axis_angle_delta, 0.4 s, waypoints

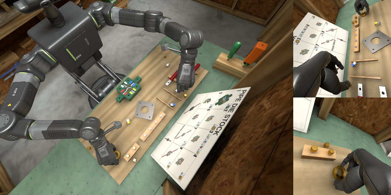R 637 -297 29, 0 -1 -100, 87 -50 0, 27, tips 15 17 124, 15 74 125, 6 44 75, -10 40 66, -21 39 60. L 687 149 129, 0 0 -100, -50 86 0, 22, tips 15 -21 125, 15 -72 126, 6 -44 75, -10 -40 67, -22 -39 60. Base. Camera 819 -164 742, -33 25 -91, 76 64 -10

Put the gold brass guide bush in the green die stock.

right position: 0.0 0.0 0.0; gripper: 0.7; thumb: 0.1 1.1 -0.1; index: 0.1 -1.1 -0.2; middle: 0.0 0.0 -0.2; ring: 0.0 0.0 -0.2; little: 0.1 0.0 -0.2
left position: 0.0 0.0 0.0; gripper: 2.2; thumb: 0.0 0.0 0.0; index: -0.1 0.0 0.0; middle: 0.0 0.0 0.0; ring: 0.0 0.0 0.0; little: 0.0 0.1 0.1
base: 0.0 0.0 0.0
